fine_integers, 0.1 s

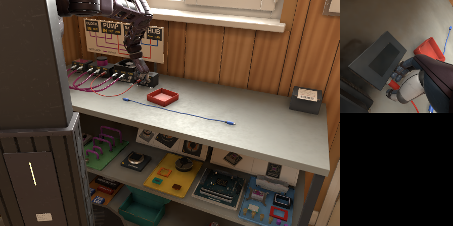R 516 -316 41, 14 32 -94, -49 -80 -35, 23, tips 12 21 104, 19 57 105, 6 57 105, -8 34 53, -18 33 48. Base. Camera -860 -329 592, 87 -9 -48, -10 -100 2
51618,-31551,4058,-26852,7476,-690,2321,1228,2113,10425,1932,5673,10483,569,5716,10531,-796,3389,5283,-1819,3296,4788,0,0,0

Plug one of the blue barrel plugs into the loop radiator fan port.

51553,-31540,4076,-26850,7475,-701,2313,1247,2122,10427,1937,5662,10484,567,5699,10526,-795,3387,5528,-1827,3291,4938,-10,1,0
